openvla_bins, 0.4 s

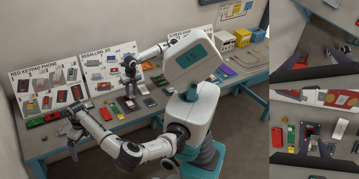R -23 33 1663, 1 76 65, 89 -31 35, 37. L -240 280 1203, -1 76 65, 46 -57 68, 128. Base. Camera 1166, 1 -76 -65

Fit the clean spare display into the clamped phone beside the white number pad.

107 135 135 128 128 128 66 128 128 128 128 128 128 255 128 128 128
